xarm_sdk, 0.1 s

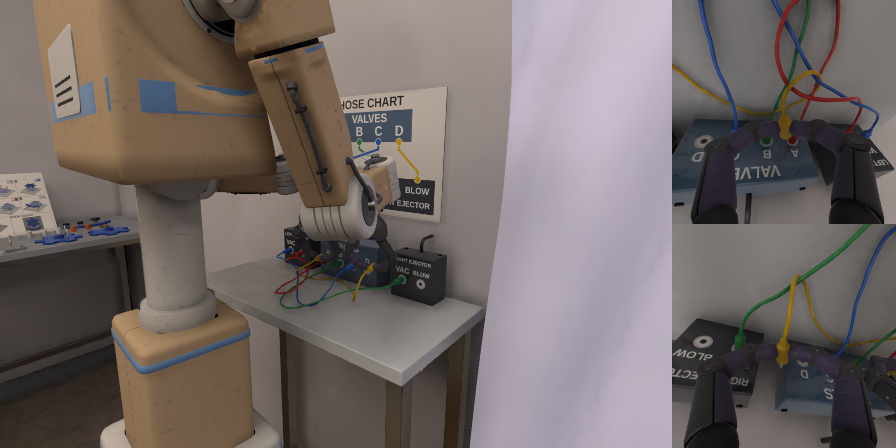R 412 -76 967, 30 13 -95, -37 93 1, 8, tips 0 -14 130, 0 11 130. L 378 68 965, 25 24 -94, -36 92 14, 7, tips 0 13 129, 0 -11 131. Base. Camera -220 -663 1257, 65 73 -21, 75 -67 0
right.set_servo_cartesian([411.9, -75.7, 966.6, 179.6, 19.1, -158.2])
right.set_gripper_position(56)
right.move_thumb(0.0, -13.7, 129.7)
right.move_index(0.0, 11.1, 130.5)
left.set_servo_cartesian([377.6, 68.4, 965.4, 171.7, 18.5, -161.6])
left.set_gripper_position(50)
left.move_thumb(0.0, 13.3, 129.5)
left.move_index(0.0, -10.7, 130.5)
base.move(0.0, 0.0, 0.0)

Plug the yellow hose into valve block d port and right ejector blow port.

right.set_servo_cartesian([411.9, -75.9, 966.6, 179.6, 19.1, -158.2])
right.set_gripper_position(0)
right.move_thumb(0.0, -9.4, 127.5)
right.move_index(0.0, 4.5, 127.0)
left.set_servo_cartesian([377.5, 68.3, 965.3, 171.7, 18.5, -161.6])
left.set_gripper_position(0)
left.move_thumb(0.0, 4.8, 124.6)
left.move_index(0.0, 2.1, 123.1)
base.move(0.0, 0.0, -0.3)
